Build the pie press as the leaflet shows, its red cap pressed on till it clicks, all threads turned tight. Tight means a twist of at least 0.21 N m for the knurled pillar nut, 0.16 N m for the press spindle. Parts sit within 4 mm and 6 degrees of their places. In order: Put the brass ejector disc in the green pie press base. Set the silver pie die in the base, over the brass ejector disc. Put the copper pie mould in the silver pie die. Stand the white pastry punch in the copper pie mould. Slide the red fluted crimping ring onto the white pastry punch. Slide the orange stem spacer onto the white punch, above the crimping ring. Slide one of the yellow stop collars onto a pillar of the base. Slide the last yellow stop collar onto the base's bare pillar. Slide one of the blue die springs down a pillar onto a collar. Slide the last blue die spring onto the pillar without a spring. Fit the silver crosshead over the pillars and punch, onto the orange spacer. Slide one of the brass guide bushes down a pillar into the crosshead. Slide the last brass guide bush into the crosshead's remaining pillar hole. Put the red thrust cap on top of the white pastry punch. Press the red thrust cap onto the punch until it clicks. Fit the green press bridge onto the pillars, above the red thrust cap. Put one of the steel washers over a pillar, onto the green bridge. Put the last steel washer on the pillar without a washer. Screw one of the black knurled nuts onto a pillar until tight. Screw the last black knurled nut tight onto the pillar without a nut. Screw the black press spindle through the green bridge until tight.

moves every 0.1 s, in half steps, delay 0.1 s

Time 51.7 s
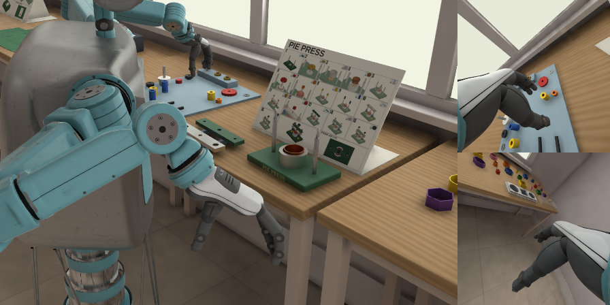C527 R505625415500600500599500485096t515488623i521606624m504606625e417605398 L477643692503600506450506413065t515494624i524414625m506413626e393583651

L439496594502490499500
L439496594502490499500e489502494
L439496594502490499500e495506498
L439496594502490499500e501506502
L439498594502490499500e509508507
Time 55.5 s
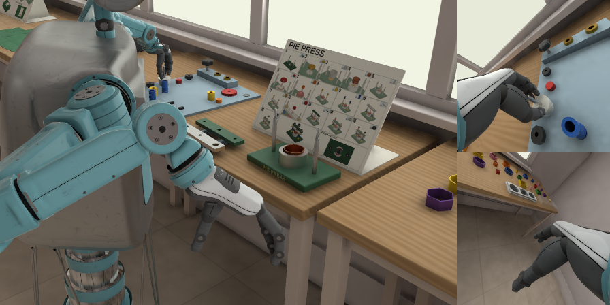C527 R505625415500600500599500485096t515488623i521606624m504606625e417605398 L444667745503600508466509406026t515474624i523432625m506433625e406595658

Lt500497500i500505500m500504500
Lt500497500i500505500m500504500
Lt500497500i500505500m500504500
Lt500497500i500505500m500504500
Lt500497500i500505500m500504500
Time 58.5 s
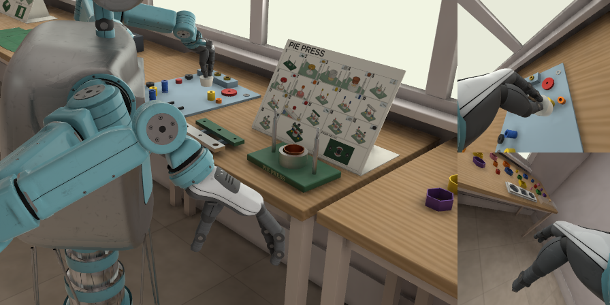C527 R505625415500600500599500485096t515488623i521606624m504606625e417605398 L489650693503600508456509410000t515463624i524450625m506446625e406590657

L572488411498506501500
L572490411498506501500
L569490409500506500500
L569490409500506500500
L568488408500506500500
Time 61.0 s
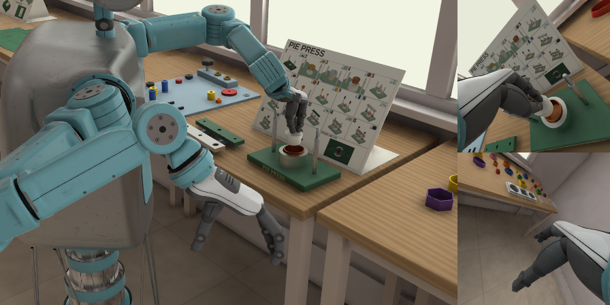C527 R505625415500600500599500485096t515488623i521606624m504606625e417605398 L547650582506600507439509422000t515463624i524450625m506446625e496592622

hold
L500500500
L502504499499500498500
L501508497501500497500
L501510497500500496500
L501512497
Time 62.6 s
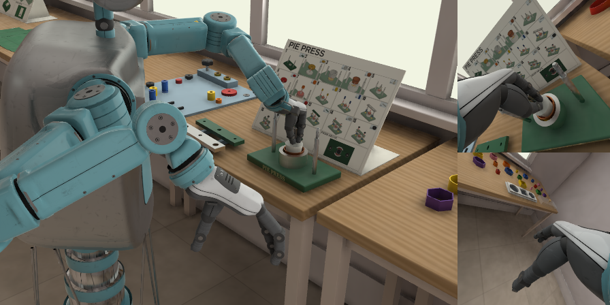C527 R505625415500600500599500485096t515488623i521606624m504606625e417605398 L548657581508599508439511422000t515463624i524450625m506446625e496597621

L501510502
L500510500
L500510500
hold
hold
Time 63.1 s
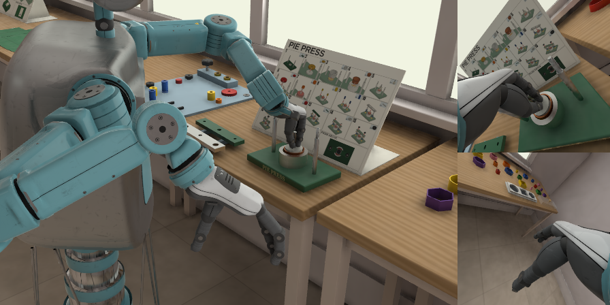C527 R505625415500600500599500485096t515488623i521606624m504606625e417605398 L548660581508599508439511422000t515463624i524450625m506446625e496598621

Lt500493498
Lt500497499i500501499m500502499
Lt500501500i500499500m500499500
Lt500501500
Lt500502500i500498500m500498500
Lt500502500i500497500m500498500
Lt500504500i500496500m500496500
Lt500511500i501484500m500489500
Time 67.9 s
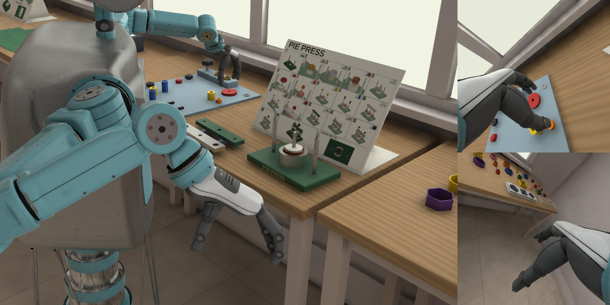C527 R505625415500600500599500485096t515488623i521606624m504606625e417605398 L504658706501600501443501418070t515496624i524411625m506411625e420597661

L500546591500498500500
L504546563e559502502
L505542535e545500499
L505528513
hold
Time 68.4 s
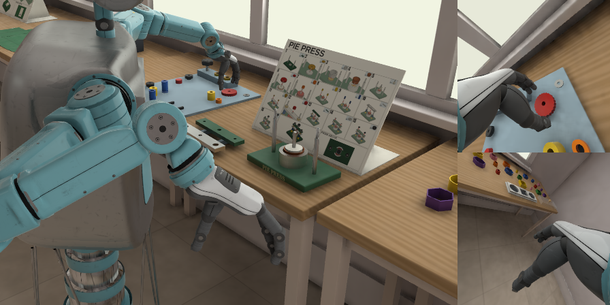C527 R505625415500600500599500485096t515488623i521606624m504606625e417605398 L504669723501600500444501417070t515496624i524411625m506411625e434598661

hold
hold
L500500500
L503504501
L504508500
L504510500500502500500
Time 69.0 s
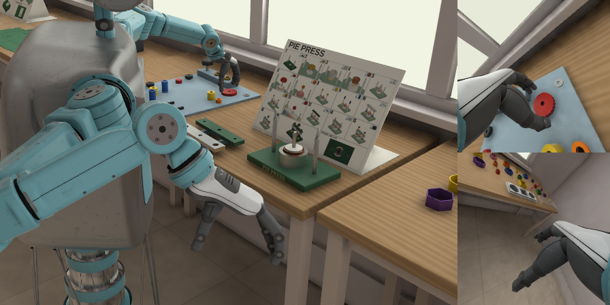C527 R505625415500600500599500485096t515488623i521606624m504606625e417605398 L505670723501600501444501417070t515496624i524411625m506411625e436598661

L503512501
L503512501
L503512501
L501512502
L500512500
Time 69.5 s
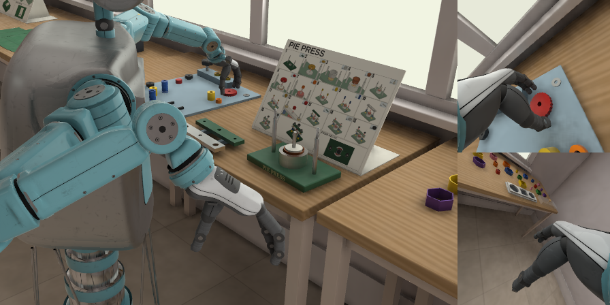C527 R505625415500600500599500485096t515488623i521606624m504606625e417605398 L505673723501600501443501418070t515496624i524411625m506411625e438599661

L500510500
L500510500
L500508500
L500500500
L500500500
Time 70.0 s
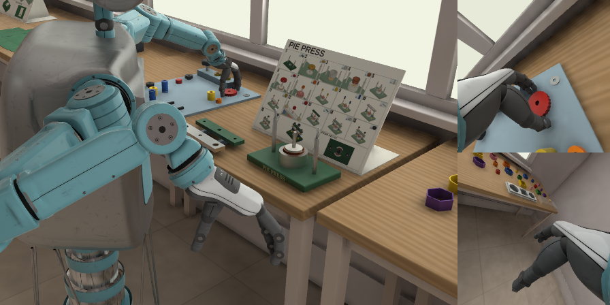C527 R505625415500600500599500485096t515488623i521606624m504606625e417605398 L505675723501600501443501418070t515496624i524411625m506411625e439600661

hold
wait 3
Lt500496500i500502500m500502500
Lt500493500i500505500m500505500
L500502500
L500504500t500494500i500505500m500505500
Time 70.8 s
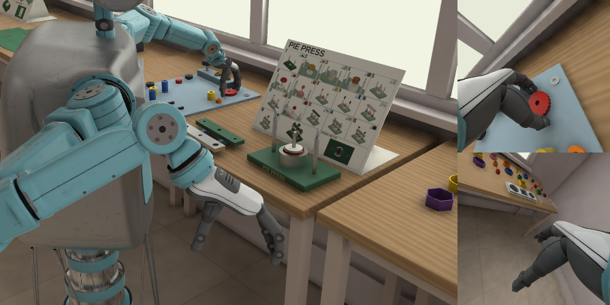C527 R505625415500600500599500485096t515488623i521606624m504606625e417605398 L505675723501600501443501418064t515492624i524414625m506414625e439600661

L500506500t500494500i500505500m500505500
Li500505500m500505500
Li500505500m500505500
L501508502t500495500i500505500m500505500
Lt500495500i500505500m500505500
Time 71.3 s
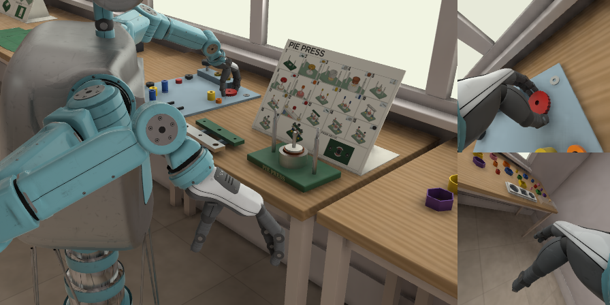C527 R505625415500600500599500485096t515488623i521606624m504606625e417605398 L505675723501600500443501418054t515489624i524421625m506420625e439600661

L500506500i500505500m500505500
Lt500499500i500501500m500499500
L498508501t501492500i499503500m500502500
Lt501485499i499506499m500505499
Lt502479498i499509499m500509498
Lm500508498
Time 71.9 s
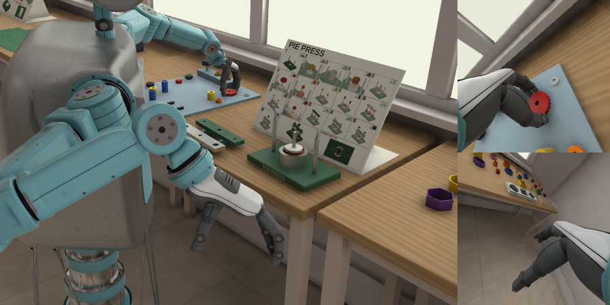C527 R505625415500600500599500485096t515488623i521606624m504606625e417605398 L505675723501600500443501418050t515488624i524424626m506423625e439600661

L501508502t501479497i499510498m500509498
L501508502503500501500
hold
hold
L501494502
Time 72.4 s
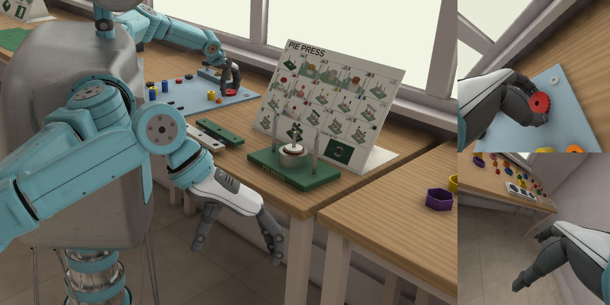C527 R505625415500600500599500485096t515488623i521606624m504606625e417605398 L505675723500600501443501418048t515487624i524425625m506424625e439600661

L499484503
L501476502
L499472498
L504454488
L510436470
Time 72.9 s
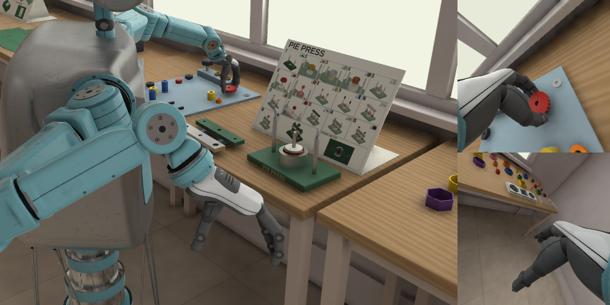C527 R505625415500600500599500485096t515488623i521606624m504606625e417605398 L505670723500600501443501418048t514487624i524425625m506424625e435598661

L517430446
L523434424500502500500
L529444406
L530458399
L533470396
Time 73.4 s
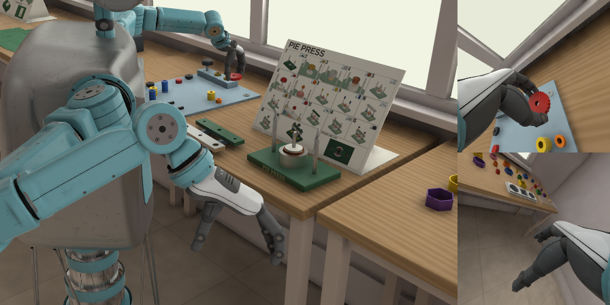C527 R505625415500600500599500485096t515488623i521606624m504606625e417605398 L511653705501600502443502418048t514487624i524425625m506424625e427596661

L533476394498502501500
L534478391
L532478392
L534478393500502500500
L533478394e543486500
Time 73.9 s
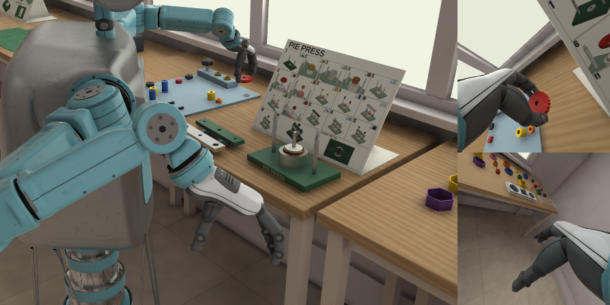C527 R505625415500600500599500485096t515488623i521606624m504606625e417605398 L519646677501600502442502419048t514487624i524425625m506424625e432595661

L533480394498502501500t503479497m500509498e551480499
L533478394
L533478394
L534478393500502500500
L533478394
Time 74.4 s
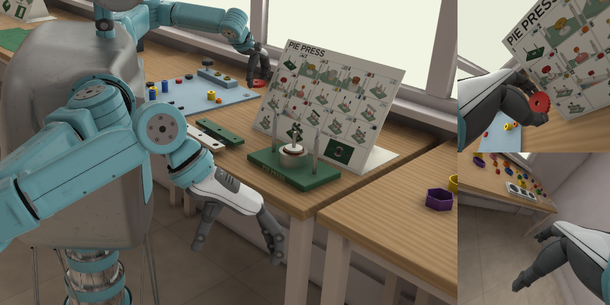C527 R505625415500600500599500485096t515488623i521606624m504606625e417605398 L527641649501600502441502419048t515487624i524425625m506424625e447590659

L533478394e580474474
L533478394498502501500e585470464
L534476393e586472457
L534476393500502500500e586476450
L533480394e581478445
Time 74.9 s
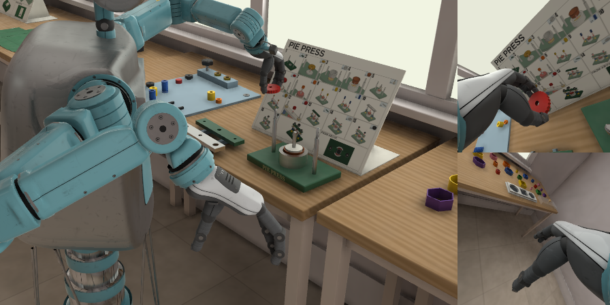C527 R505625415500600500599500485096t515488623i521606624m504606625e417605398 L536635620501600502440502420048t516487624i524425625m506424625e469583649

L533482394498502501500e578482438
L533484394e575482431
L533496394500502500500e573492425
L530512399t501480497e566496424
L524534421e552510436
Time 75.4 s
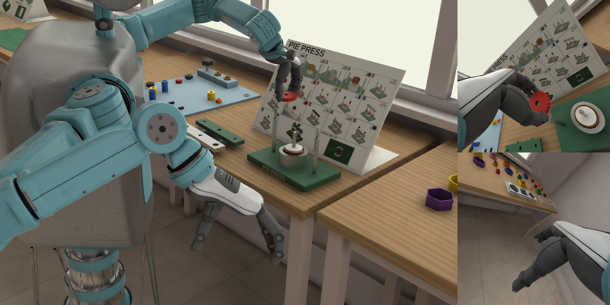C527 R505625415500600500599500485096t515488623i521606624m504606625e417605398 L544631595501600501439502421048t516487624i524425625m506424625e486580634

L519546445
L510550470
L504542488
L500524496
hold
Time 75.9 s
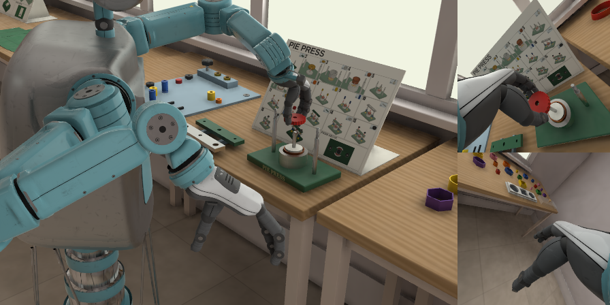C527 R505625415500600500599500485096t515488623i521606624m504606625e417605398 L548642582501600502439502421048t515487624i524425625m506424625e494585623

L500500500
hold
hold
hold
L500502500
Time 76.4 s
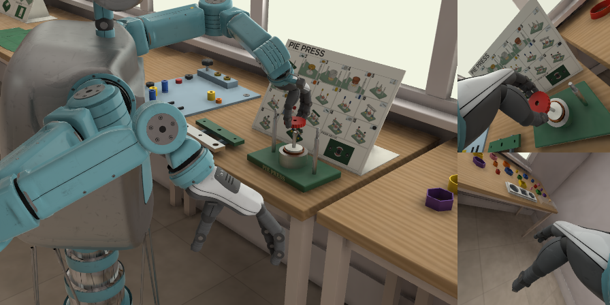C527 R505625415500600500599500485096t515488623i521606624m504606625e417605398 L548643582501600502439502421048t515487624i524425625m506424625e495585623

L502506499
L503510501499500503500
L503512501
L503512501
L502512499
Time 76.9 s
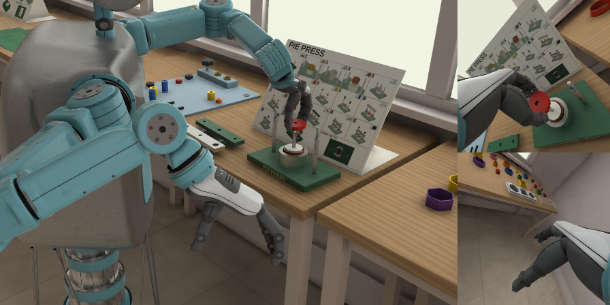C527 R505625415500600500599500485096t515488623i521606624m504606625e417605398 L548645582500600501439501421048t515487624i524425625m506424625e495586623

L500512500
L500510500
L500510500498500501500
L500510500
L500512500t500480497i499509499
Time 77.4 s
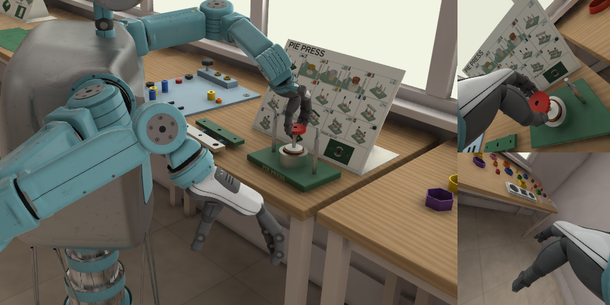C527 R505625415500600500599500485096t515488623i521606624m504606625e417605398 L548649582499600500438500421048t515487624i524425625m506424625e495588623

L500512500
hold
hold
hold
L500520500
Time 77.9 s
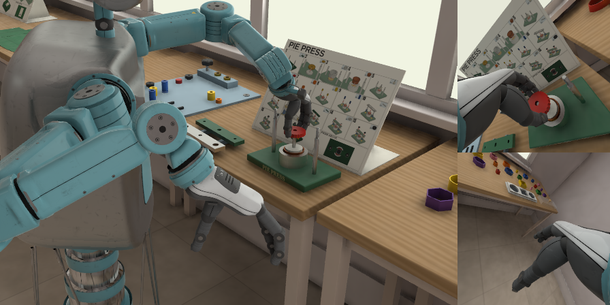C527 R505625415500600500599500485096t515488623i521606624m504606625e417605398 L548650582499600500438500421048t514487624i524425626m506423625e495589623

L503540501502500499500
L501548502e506520493
L500542500e503516497
L500524500e500510500
hold
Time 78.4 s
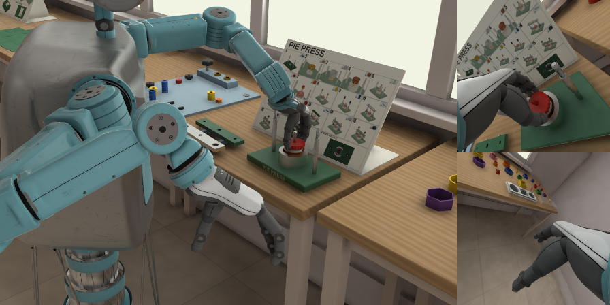C527 R505625415500600500599500485096t515488623i521606624m504606625e417605398 L548660582500600501439501421048t514487624i524425626m506423625e496594622

hold
Lt503480497
L500500500t502485498i499507499m500507498
Lt501495500i500502500m500503500
Lt499500500i500499500m500499500
Lt499501500i500499500m500499500
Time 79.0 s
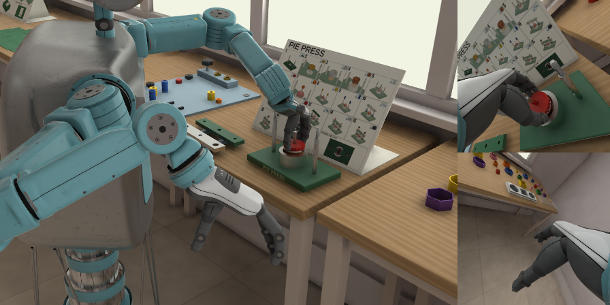C527 R505625415500600500599500485096t515488623i521606624m504606625e417605398 L548660582500600501439501421049t515488624i524424626m506423625e496594622

Lt499502500i500498500m500498500
Lt500502500i500498500m500498500
Lt500505500i500493500m500494500
Lt501506500i500490500m500492500
Lt501504500i499492500
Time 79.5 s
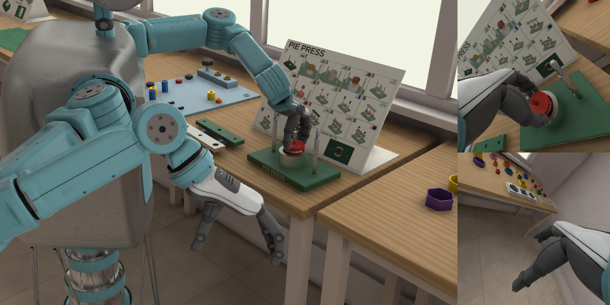C527 R505625415500600500599500485096t515488623i521606624m504606625e417605398 L548660582500600501438501421055t514490624i525421626m506420626e496594622

Lt501501500
hold
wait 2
L500498500
L500492500
L498476501
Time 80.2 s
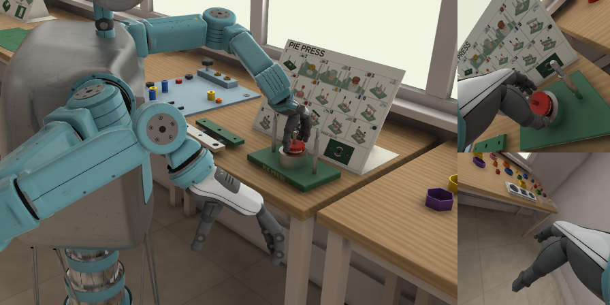C527 R505625415500600500599500485096t515488623i521606624m504606625e417605398 L548660582500600501438501421066t515494624i524413626m506413625e496594622

L496460506
L483450522500502500500
L470448542
L453460564500504500500e449472566
L443474583500504500500e431480580
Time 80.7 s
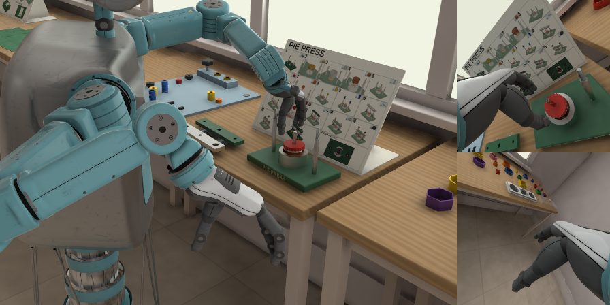C527 R505625415500600500599500485096t515488623i521606624m504606625e417605398 L542648590500600501437501422066t515494624i524413626m506413625e489587632

L438490592500504500500e416490586
L439498596500504500500
L439506596501504502500
L442506597500506500500
L445508598502506499500
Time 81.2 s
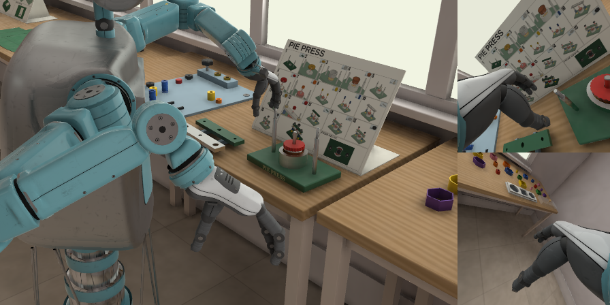C527 R505625415500600500599500485096t515488623i521606624m504606625e417605398 L527647615501600501434501425066t515494624i524413626m506413625e464588653

L447508599502506499500
L450508600
L451506602500504500500
L453506603500506500500
L455508607502506499500
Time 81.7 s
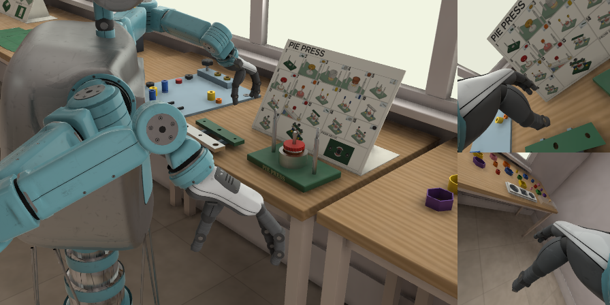C527 R505625415500600500599500485096t515488623i521606624m504606625e417605398 L514649642501600501430502429066t515494624i524413626m506413625e432595661

L457508606502506499500
L461506606e413520488
L463506606500504500500e431522485
L466508607500506500500
L466510609501506497500
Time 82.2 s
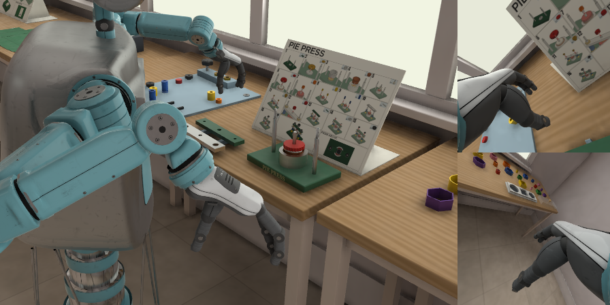C527 R505625415500600500599500485096t515488623i521606624m504606625e417605398 L504651670502600501427502432066t515494624i524413626m506413625e411600659

L468514608502504499500
L473526604502504499500
L477540598502504499500
L481554581
L487564559502502499500
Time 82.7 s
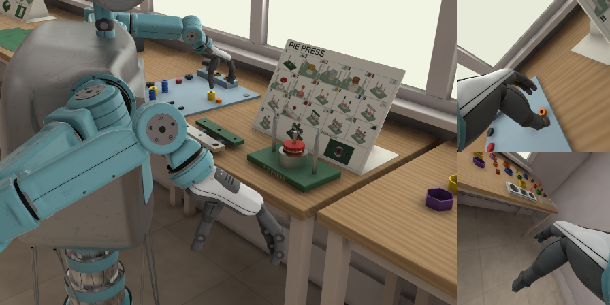C527 R505625415500600500599500485096t515488623i521606624m504606625e417605398 L497658695502600502424503435066t515494624i524413626m506413625e408600658

L494558533e516506502
L496544512
L499524503
hold
hold
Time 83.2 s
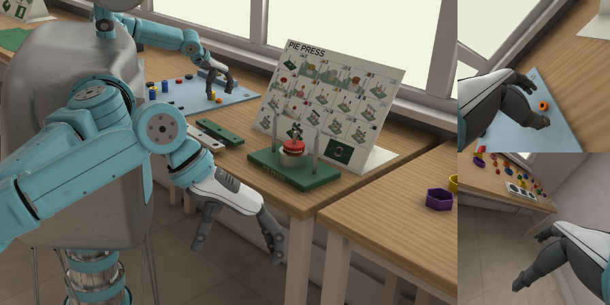C527 R505625415500600500599500485096t515488623i521606624m504606625e417605398 L496669701503600502424504435066t515494624i524413626m506413625e411600659

hold
L500502500t500494500i500504500m500506500
L500506500t500489500i500509500m500511500
L500508500t500488500i500510500m500512500
L500506500t500489500i500511500m500505500
L500506500t500497500i500505500m500505500
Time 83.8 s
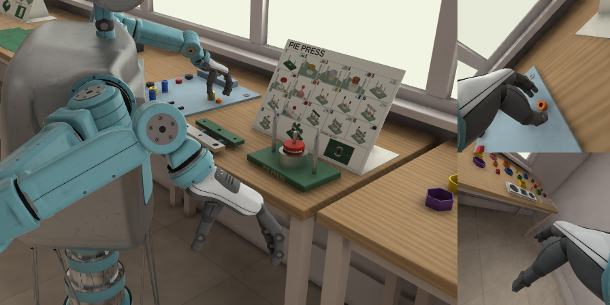C527 R505625415500600500599500485096t515488623i521606624m504606625e417605398 L496670701503600502424504435044t515482625i524423626m506424626e412600659

L500506500t500497500i500505500
L500508500t500500499i500502499
L500508500t501493499i500506499m500504499
L500508500t500499500i500502500m500501500
L500506500t500493499i500504500m500504499
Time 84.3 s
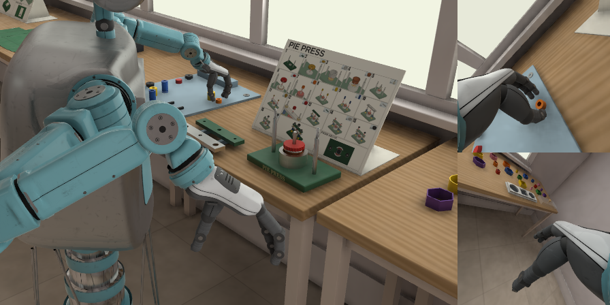C527 R505625415500600500599500485096t515488623i521606624m504606625e417605398 L496672701503600502424504435034t516478624i524429625m506428625e412600659

L500506500t499502500i500498500m500499500
L500506500
L500508500
L500508500
hold
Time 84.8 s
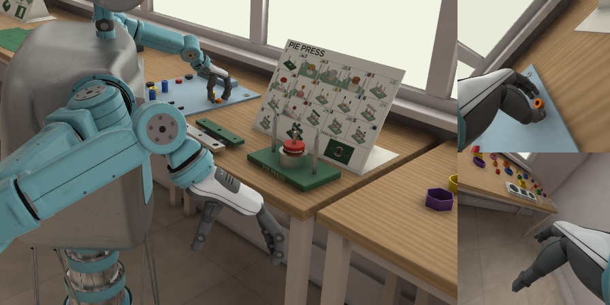C527 R505625415500600500599500485096t515488623i521606624m504606625e417605398 L496674701503600502424504435036t515478624i524428625m506428625e413600659

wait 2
Lt500496500i500504500m500505500
hold
Li500504500
Lt500497500i500504500m500505500
Li500504500m500505500
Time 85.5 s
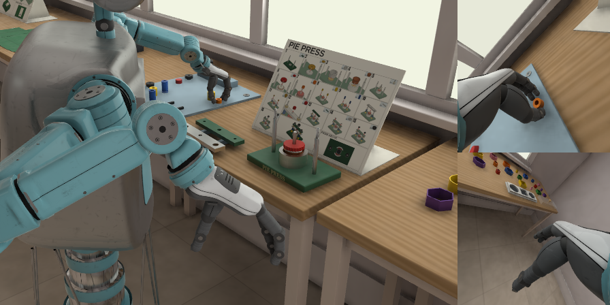C527 R505625415500600500599500485096t515488623i521606624m504606625e417605398 L496674701503600502424504435028t515475624i524432625m506433625e413600659

Lt500497500i500504500
Li500504500m500505500
Lt500497500i500504500m500505500
Lt500497500i500504500m500505500
Lt500497500i500504500m500505500
